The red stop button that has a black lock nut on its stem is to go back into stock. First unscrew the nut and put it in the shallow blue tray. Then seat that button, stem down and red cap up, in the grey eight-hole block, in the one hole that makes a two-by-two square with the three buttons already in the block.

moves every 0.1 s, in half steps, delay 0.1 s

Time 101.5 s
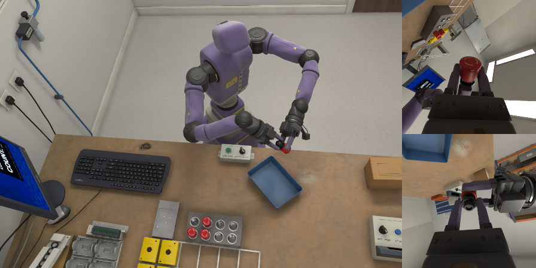C559 R531792403568570478544485589029e449784422 L533796400455518413557431456032e571780495

hold
hold
hold
R498498504515516495500
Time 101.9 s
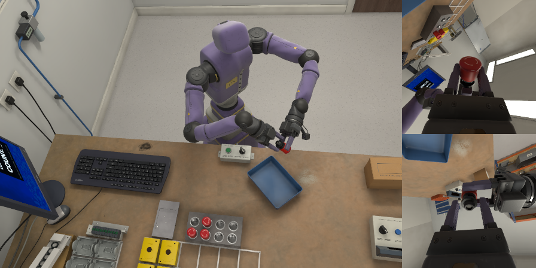C559 R531792403568570478544485589040e449784422 L533796400454518413557431456032e571780495

R498500504541542486500
R501500504560562480500
R501498504570572477500
R500498503574578476500
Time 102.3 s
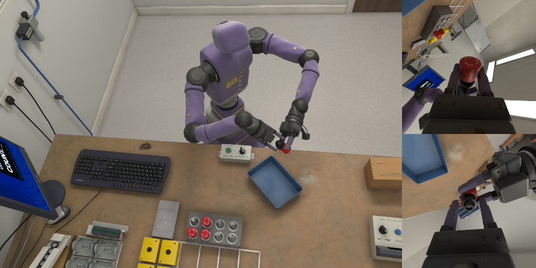C559 R531792403568570478567453557040e450785422 L533796400454518413557431456032e571781495

R500498503577578476500
R500498503577578476500
R498500504577578476500
R498498504574578476500
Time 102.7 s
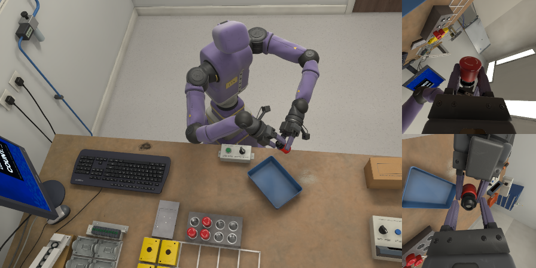C559 R531792403568570479566429477040e451787422 L533796400454518413557431456032e571780495

R500498503574578476500
R500500503577580476500e518518503
R500498503577580476500
R501498504576578475500
